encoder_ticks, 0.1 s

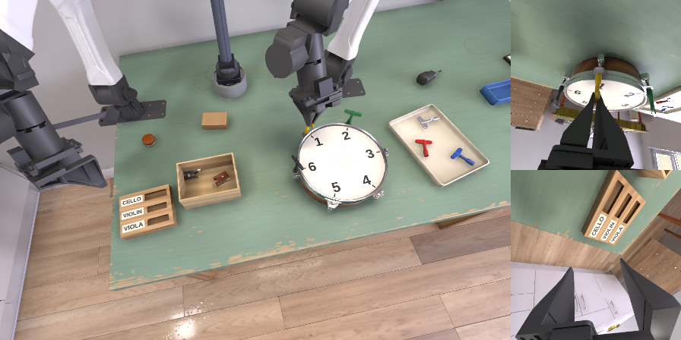R joints -9 -20 125 47 84 34, 329 -302 119, 48 2 -87, 57 75 34, 75. L joints 47 -24 128 60 119 61, 239 184 106, 52 17 -84, -32 95 -1, 6. Camera 596 39 612, -44 1 -90, 11 99 -4
1942,1825,3465,2578,3005,2430,75,2578,1771,3510,2736,3407,2747,6

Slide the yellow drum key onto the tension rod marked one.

1942,1825,3465,2578,3005,2430,75,2577,1773,3511,2733,3405,2740,0
